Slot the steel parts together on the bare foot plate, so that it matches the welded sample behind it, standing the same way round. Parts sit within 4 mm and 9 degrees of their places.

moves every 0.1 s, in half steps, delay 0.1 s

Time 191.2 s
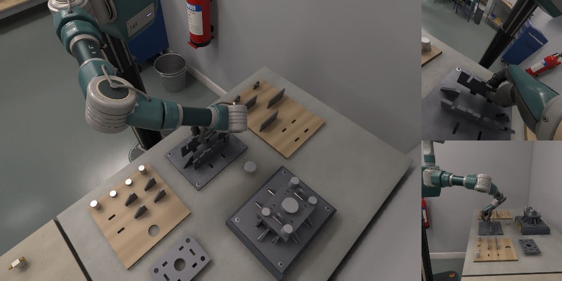C558 R485682367485599497432492573000t516540624i525554625m507554625r490543555l478542551e442599336

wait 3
R499496503502500499500
R501498502505500496500
R502502499507500495500
R502502499505500496500
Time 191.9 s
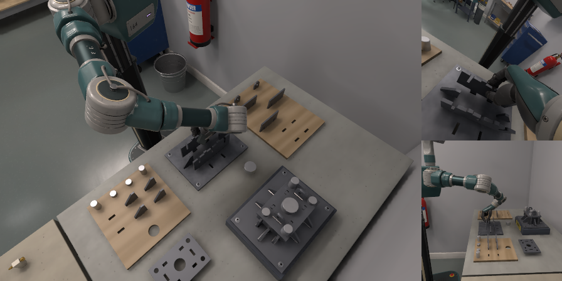C558 R485682367487599500432491573000t516540624i525554625m507554625r490543555l478542551e441600335

R501502502
R500502504
R498502505
R498502505
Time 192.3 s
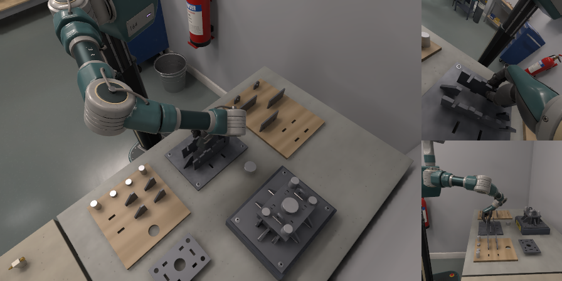C558 R485683367488599501432491573000t516540624i525554625m507554625r490543555l478542551e441601335

R497502503
R499502503
R501504502
R501506502
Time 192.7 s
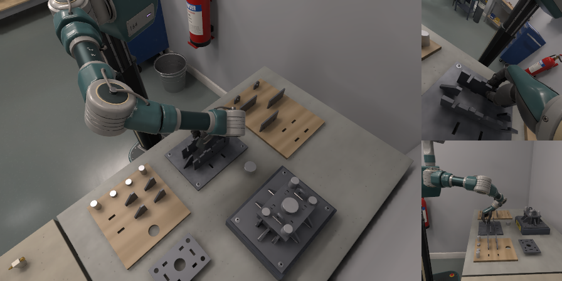C558 R485685367488599501432491573000t516540624i525554625m507554625r490543555l478542551e441602336

R499506503t500527487m498487492
hold
hold
Rt500514495i498494498m498493497
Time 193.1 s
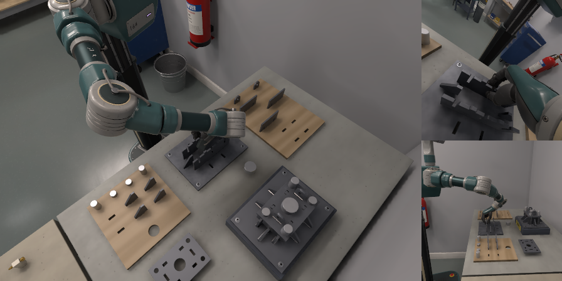C558 R485686367488599501432491573000t516539624i525554625m508554625r490543555l478542551e442602336

Rt500501500i500501500m499500500
R499498503t500499500m499501500
R499496503t500499500i500501500m500501500
R499488503t500499500i500502500m500502500
R499476503t500498500i500503500m500503500
R496454500502500499500t500492499i500508500m500508500r500499504l501498502
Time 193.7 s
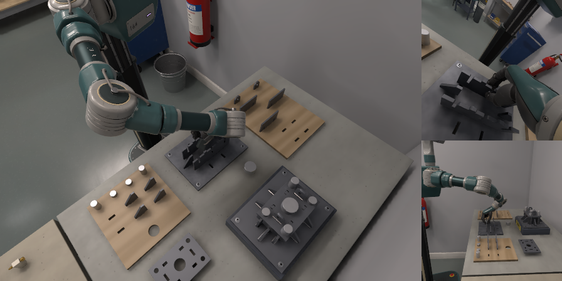C558 R485684367488599501432491573005t516537625i525557625m508557625r490543555l478542551e441601335

R489438489503500497500t499490499i499510500m499510500r500499503l500499503
R469446452508500488500t499492500r500498506l501498506
R445466418514500482500m499504500r500499504l500499504
R428484395519500478500m499501500l500500502
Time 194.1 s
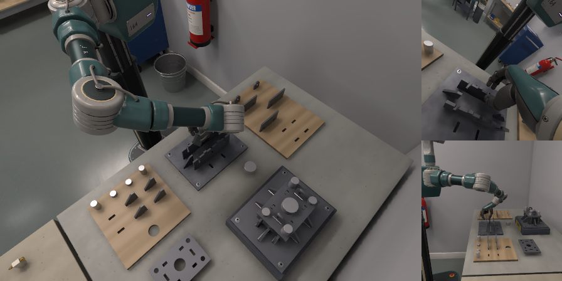C558 R481674361493600505431492572025t515527624i524567625m507567625r490541561l478540556e429596330

R427494391521500477500r500500502l500500502e394498474
R427500393521500477500r500500502
R431504396519500478500r500500502
R429510398519500478500r500500502l501500501
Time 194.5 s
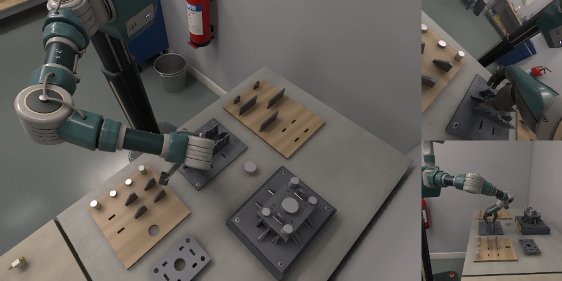C558 R467673340510597521430492571026t515526625i524567625m506567625r490541564l478540558e408597326

R432514400520498480500l501500501
R439518412517498483500
R452520430514500486500r500499501
R470520456507500491500
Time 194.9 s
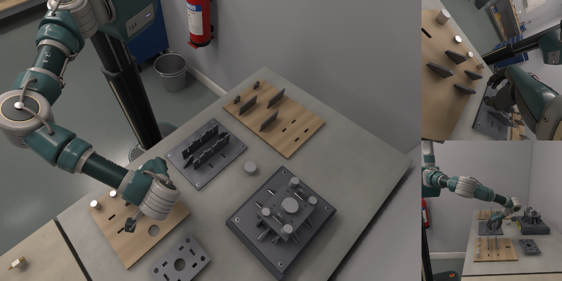C558 R454676321523591533429492570026t515526625i524567625m506567625r490541565l479539559e400600326

R485516478504500494500i499500500
R493510494
hold
hold
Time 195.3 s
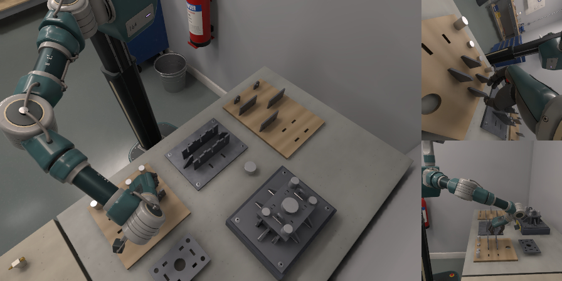C558 R452679316527589537429492570026t515526625i524567625m506567625r490540566l479539559e401602326

hold
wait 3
R500508504t500506500i500495500m500495500
R501522504
R501538504t500505500i500495500m500495500
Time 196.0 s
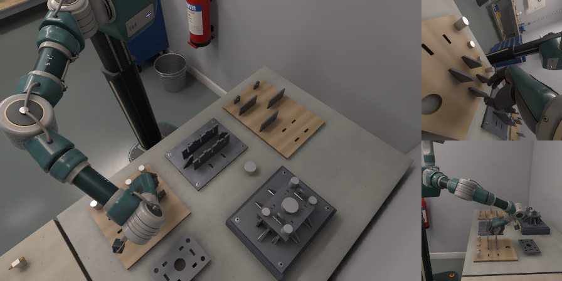C558 R452680316526589536429493570021t515529625i523565625m506565625r490540566l479539559e402603326

R501544502497500499500t500505500i500495500m500495500e522516502
R500538504t500505500i500495500m500495500
R499526503t500505500i500495500m500495500
R500514504t500505500i500495500m500495500
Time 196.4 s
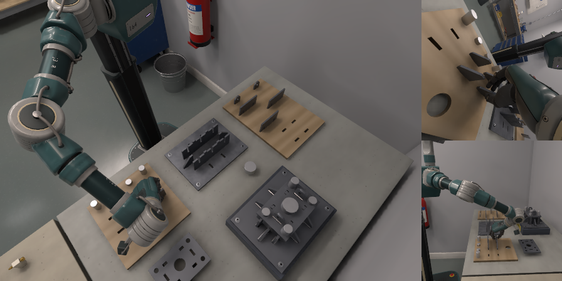C558 R452688316527590536429493570008t515535625i523558626m506558625r490540566l479539559e405605327

Rt500505500i500495500m500495500
Rt500500499i500494500
Rt500507497i499497498m500497498
Rt501516494i498494497m499494496r500501498l500500498
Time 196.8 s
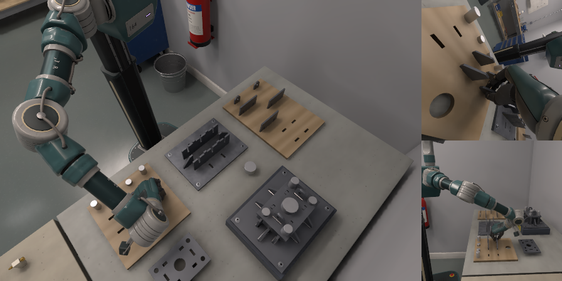C558 R452690316527590535429494570003t515536625i524554626m506554626r490540566l479539559e405606327

R499496503t502525490i498491495m499491494r500500497
R499488503i498490496m499490495r500500497l501500497
R500478504r500500497
R507470506500494500500r500500497l501501498
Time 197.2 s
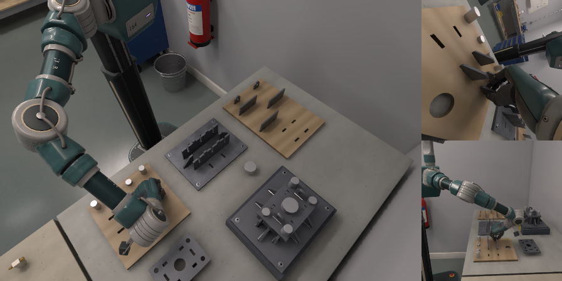C558 R452689316527590535429494570001t515539624i524555625m506555625r490540563l479540556e404605327

R515468511500484500500t503522491i498489495r500500497l500500498
R535468519500470500500r500500497l500500498
R549470526501456502500
R559474531500448500500r500501497l500501498
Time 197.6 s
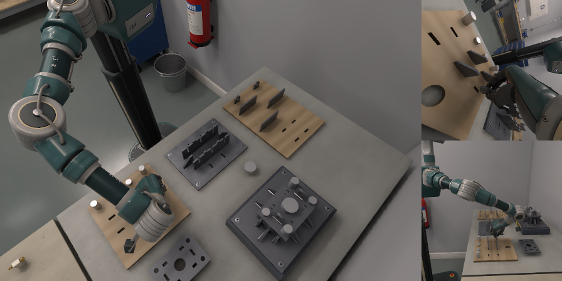C558 R456683318522589539420494559001t515539624i524555625m506555625r490540559l479540554e410603327

R562478534500444500500
R560482535500444500500
R560484535498444501500r500501499l500501499
R558488536500444500500
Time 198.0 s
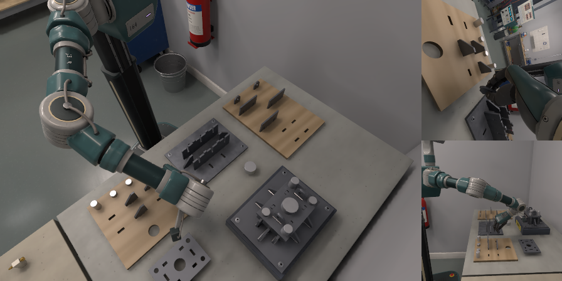C558 R468679324505589545403493524001t515539624i524555625m506555625r490541557l479541552e426602330

R559488537500444500500e582490529
R559492537500444500500r499501499e584480535
R559494537498444501500e579480539
R557498538498444501500e573488541
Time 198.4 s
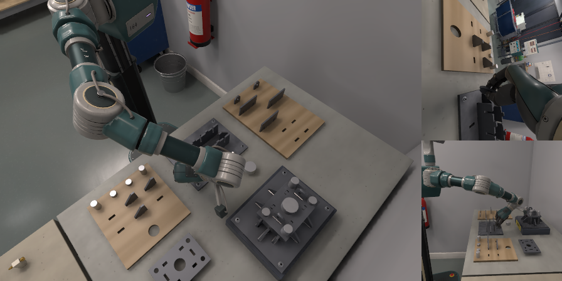C558 R480677331487589543401493485001t515539624i524554625m506555625r490542556l478542551e442599336

R556502541500444500500
R553508544500444500500
R549516545499446498500
R540528545499452498500
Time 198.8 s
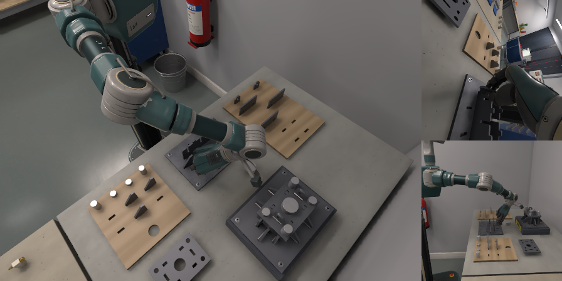C558 R490678338471589535415492448000t515539624i524554625m506555625r490542556l478542551e454598344

R528536541500460500500
R513538529500474500500
R503530518499488498500
R497516510499496498500
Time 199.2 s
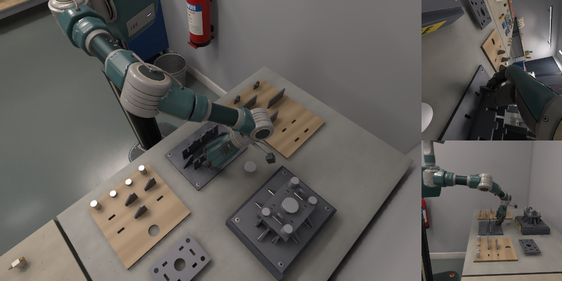C558 R495684344464589527429493430000t515539624i524554625m506555625r490542556l478542551e459601348

R496504506
hold
hold
hold
